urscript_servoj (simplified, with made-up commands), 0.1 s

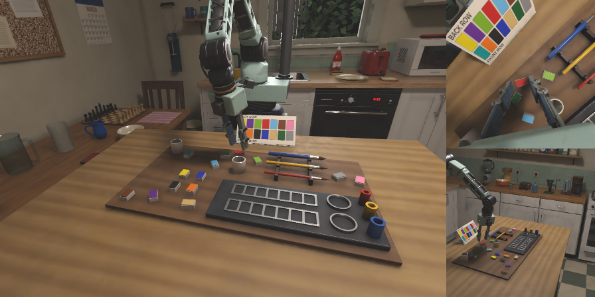R joints 9 44 15 89 -2 62 32, 514 49 68, -25 12 -96, 46 89 0, 42. Torso joints 434. Base. Camera 1168 230 383, -84 -30 -45, -32 95 -4
servoj([0.1490, 0.7756, 0.2534, 1.5493, -0.0427, 1.0810, 0.5573])
rq_move(178)
set_torso([0.434])
set_base([0.000, 0.000, 0.0000])

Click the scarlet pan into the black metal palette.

servoj([0.1455, 0.8054, 0.2463, 1.5559, -0.0432, 1.0434, 0.5609])
